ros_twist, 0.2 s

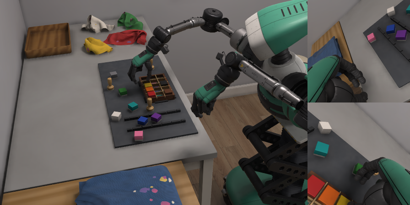R 610 -309 877, 2 1 -100, 100 5 2, 42, tips 15 18 125, 24 75 125, 6 76 125, -10 40 64, -21 39 58. L 463 94 943, -2 0 -100, -100 0 2, 15, tips 15 -32 125, 24 -62 126, 6 -62 125, -10 -40 66, -21 -39 59. Base. Camera 860 1093 1721, -17 -81 -56, -97 24 -4

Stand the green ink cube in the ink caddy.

right_twist: {linear: {x: 0.195, y: -0.017, z: 0.001}, angular: {x: -0.06, y: 0.00, z: 0.19}}
right_gripper: {position: 0.043}
right_thumb: {thumb_x: 0.000, thumb_y: 0.000, thumb_z: 0.000}
right_index: {index_x: 0.000, index_y: 0.000, index_z: 0.000}
right_middle: {middle_x: 0.000, middle_y: 0.000, middle_z: 0.000}
right_ring: {ring_x: 0.000, ring_y: 0.000, ring_z: 0.007}
right_little: {little_x: -0.001, little_y: 0.000, little_z: 0.008}
left_twist: {linear: {x: 0.000, y: 0.000, z: 0.000}, angular: {x: 0.00, y: 0.00, z: 0.00}}
left_gripper: {position: 0.016}
left_thumb: {thumb_x: 0.000, thumb_y: 0.000, thumb_z: 0.000}
left_index: {index_x: 0.000, index_y: 0.000, index_z: 0.000}
left_middle: {middle_x: 0.000, middle_y: 0.000, middle_z: 0.000}
left_ring: {ring_x: 0.000, ring_y: 0.000, ring_z: 0.000}
left_little: {little_x: 0.000, little_y: 0.000, little_z: 0.000}
cmd_vel: {linear: {x: 0.000, y: 0.000}, angular: {z: 0.00}}
